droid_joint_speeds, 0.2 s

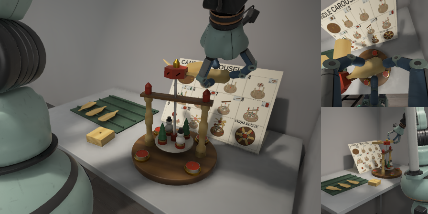R joints 54 6 126 57 45 44, 339 -257 270, 53 13 -84, -62 -62 -49, 46, tips 0 -32 133, 25 13 131, -28 16 134. Torso joints 279. Base. Camera -150 -400 399, 77 50 -40, 55 -84 1

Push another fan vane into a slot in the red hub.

[-0.03, -0.02, 0.01, -0.03, 0.00, 0.08, 0.81, 0.000, 0.000, 0.000, 0.001, 0.006, 0.005, 0.006, 0.001, -0.005, 0.000, 0.000, 0.000, 0.00]
